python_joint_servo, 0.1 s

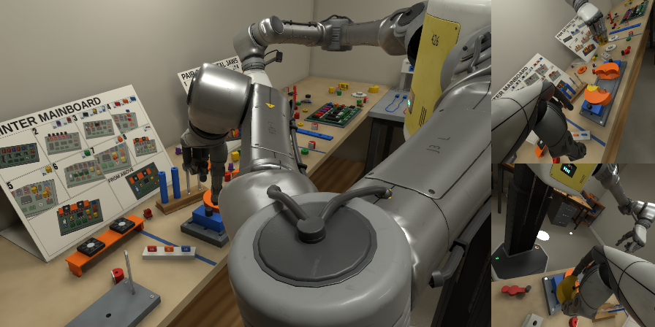R joints 44 72 -39 126 115 -76 -56, 456 -238 169, -1 0 -100, -40 92 0, 32, tips 13 17 134, 16 81 136, 7 48 68, -11 46 60. L joints 50 68 -54 140 61 -60 30, 501 144 183, 0 0 -100, -58 81 0, 47, tips 12 -7 134, 17 -94 135, 7 -47 80, -11 -44 71. Torso joints 728. Base. Camera 314 721 533, 18 -88 -45, -98 -20 0
right.servo_j([0.773, 1.258, -0.688, 2.199, 2.008, -1.327, -0.975])
right.gripper.move(0.032)
right.move_thumb(0.013, 0.017, 0.134)
right.move_index(0.016, 0.081, 0.136)
right.move_middle(0.007, 0.048, 0.068)
right.move_ring(-0.011, 0.046, 0.060)
left.servo_j([0.864, 1.183, -0.946, 2.450, 1.065, -1.047, 0.518])
left.gripper.move(0.047)
left.move_thumb(0.012, -0.007, 0.134)
left.move_index(0.017, -0.094, 0.135)
left.move_middle(0.007, -0.047, 0.080)
left.move_ring(-0.011, -0.044, 0.071)
torso.move(0.728)
base.move(0.000, 0.000, 0.000)

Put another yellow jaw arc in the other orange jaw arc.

right.servo_j([0.873, 1.064, -0.777, 2.155, 1.982, -1.479, -1.089])
right.gripper.move(0.017)
right.move_thumb(0.011, 0.028, 0.132)
right.move_index(0.017, 0.070, 0.134)
right.move_ring(-0.011, 0.045, 0.061)
left.servo_j([0.863, 1.185, -0.945, 2.453, 1.065, -1.046, 0.519])
left.move_ring(-0.011, -0.043, 0.071)
